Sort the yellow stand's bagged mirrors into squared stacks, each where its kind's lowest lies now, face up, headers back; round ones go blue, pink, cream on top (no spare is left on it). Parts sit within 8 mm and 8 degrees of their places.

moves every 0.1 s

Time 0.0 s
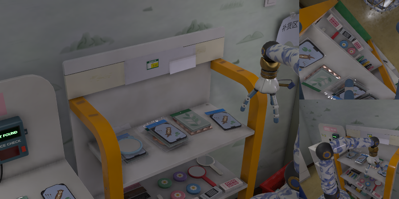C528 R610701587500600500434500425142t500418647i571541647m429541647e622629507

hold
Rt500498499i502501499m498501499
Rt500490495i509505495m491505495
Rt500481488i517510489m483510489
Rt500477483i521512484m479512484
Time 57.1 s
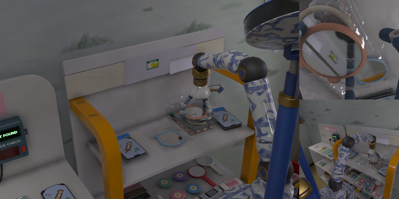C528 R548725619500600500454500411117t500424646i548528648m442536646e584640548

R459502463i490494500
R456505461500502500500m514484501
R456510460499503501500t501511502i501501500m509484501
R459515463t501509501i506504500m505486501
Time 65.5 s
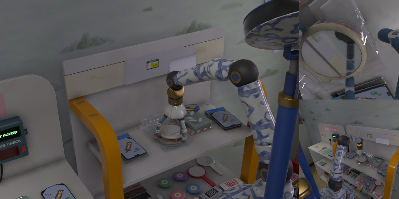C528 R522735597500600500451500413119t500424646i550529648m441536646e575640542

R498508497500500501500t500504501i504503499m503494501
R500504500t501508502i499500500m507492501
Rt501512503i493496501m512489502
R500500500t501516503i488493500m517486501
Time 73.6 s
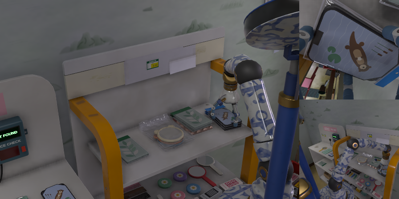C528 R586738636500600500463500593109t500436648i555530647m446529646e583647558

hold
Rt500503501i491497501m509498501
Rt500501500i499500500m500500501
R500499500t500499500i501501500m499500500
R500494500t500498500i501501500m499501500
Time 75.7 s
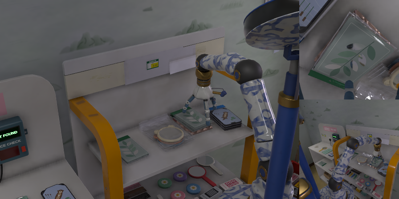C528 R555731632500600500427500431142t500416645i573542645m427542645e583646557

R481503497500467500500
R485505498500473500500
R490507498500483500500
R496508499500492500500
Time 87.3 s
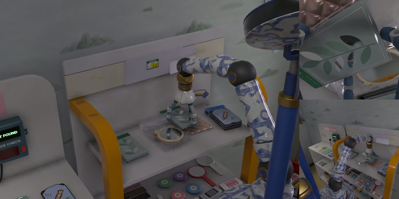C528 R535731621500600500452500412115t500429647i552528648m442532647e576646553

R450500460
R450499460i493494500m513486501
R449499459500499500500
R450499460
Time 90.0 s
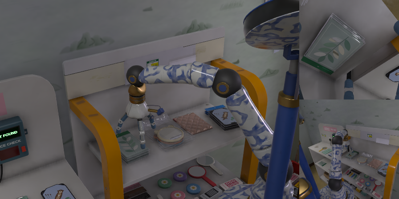C528 R486712565499600500422500437142t500417646i570539647m429541646e562642530

R533450462499537500500
R532453463499537500500
R532457462499537499500
R532464462499537499500
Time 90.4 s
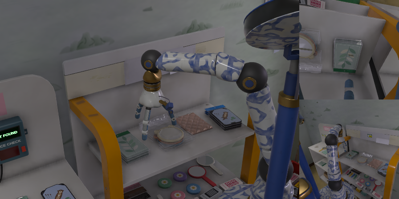C528 R498694550499600501402499481142t500418646i571541647m429541646e578632519

R532470463499537500500
R530479466499534500500
R525488470499530499500
R517496479499520499500
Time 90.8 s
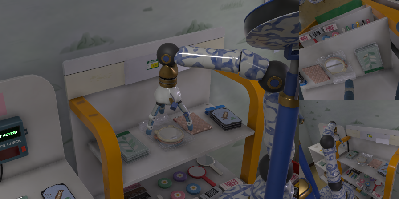C528 R512682532499600501408499539142t500418646i571541647m429541646e592629512

R509499489499511499500
R504500496
hold
hold
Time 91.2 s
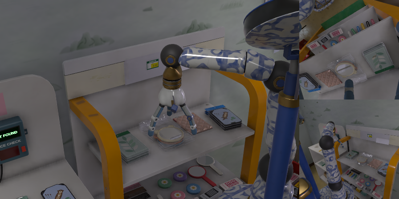C528 R514682529500600500412500547142t500418646i571541647m429541646e594629511

hold
hold
hold
hold
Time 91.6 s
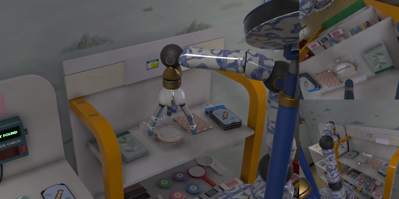C528 R514682529500600500412500547142t500418646i571541647m429541646e594629511

hold
hold
hold
hold
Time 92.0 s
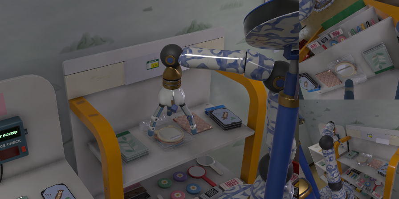C528 R514682529500600500412500547142t500418646i571541647m429541646e594629511

done
